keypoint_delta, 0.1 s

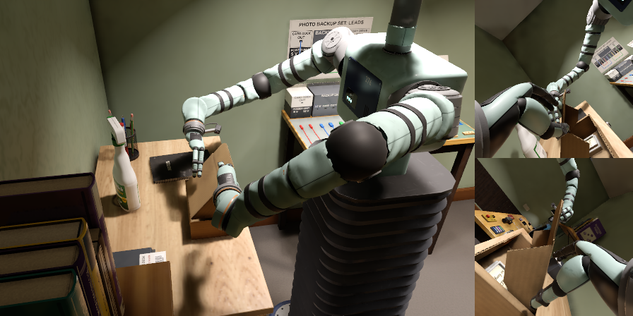R -109 655 940, -5 88 -48, 14 -47 -87, 80, tips 13 -7 104, 18 84 106, 4 85 105. L -15 583 789, -1 74 68, 23 66 -71, 36, tips 12 -15 104, 18 -64 105, 3 -64 105. Base. Camera 773, 1 54 84, 100 -1 0

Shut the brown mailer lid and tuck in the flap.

R500513495500502502500497495t500500500i500501500m500500500 L495500515502502500499496505t500500500i500500500m500500500
